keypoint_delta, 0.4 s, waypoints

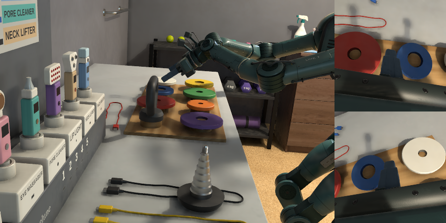R 41 313 1599, -78 61 14, 18 0 98, 0. L 11 321 1435, -78 62 13, 17 0 99, 0. Base. Camera 434, 2 30 95, 100 -6 0

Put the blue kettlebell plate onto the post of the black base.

R476540497499500494501500502 L480532514500500500500500500
